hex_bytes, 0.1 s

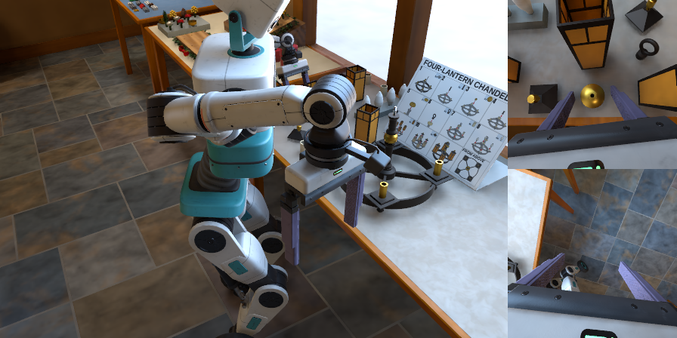R 89 556 562, 0 100 0, -80 0 -61, 128. L 153 902 1707, 23 91 -35, -83 0 -56, 84. Base. Camera 1701, -3 59 81, 100 5 0

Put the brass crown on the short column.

8008008008008008000007FC7FF804800800800A7C800800800
